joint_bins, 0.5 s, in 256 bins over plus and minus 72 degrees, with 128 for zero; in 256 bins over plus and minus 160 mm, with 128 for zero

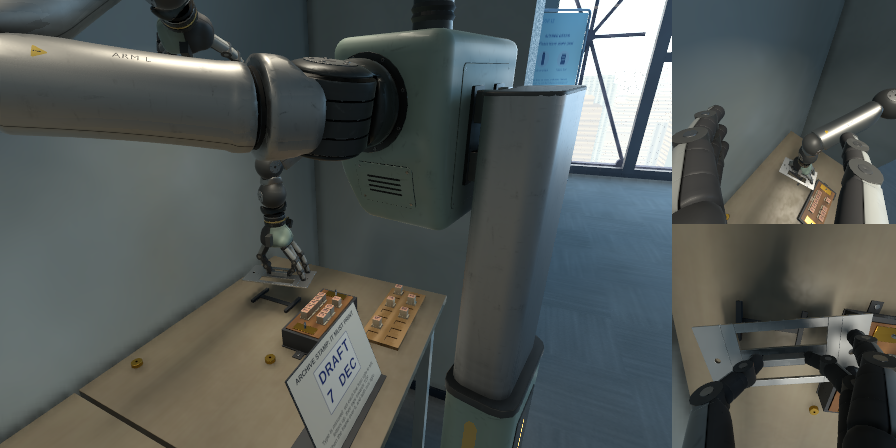R joints 86 10 -117 84 -62 -1 -40, 510 -35 898, 0 0 -100, -91 -41 0, 44, tips 0 -32 145, 23 77 145, 0 30 146, -23 80 144. L joints 101 68 -49 136 -66 4 -141, 491 137 1457, 67 -60 -43, -67 -74 -1, 126, tips 0 76 145, 23 -74 147, 0 -74 147, -23 -74 147. Torso joints 870. Base. Camera -237 598 1423, 59 -71 -37, -77 -63 -3

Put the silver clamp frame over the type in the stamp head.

138 130 124 163 130 121 93 59 128 128 128 128 128 128 128 128 128 128 127 128 128 128 128 128 128 128 128 255 128 128 128 128 128 128 128 128 128 128 128 128 128 128 128 128
